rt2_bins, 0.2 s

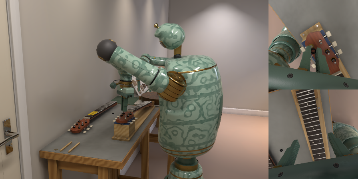R 339 -470 162, 0 0 -100, -100 1 0, 70. L 340 29 168, 6 4 -100, 69 -72 1, 12. Base. Camera -90 1447 606, 25 -94 -22, -97 -26 1

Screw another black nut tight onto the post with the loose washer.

0 128 128 128 128 128 128 94 122 124 128 128 128 133 255 128 128 128
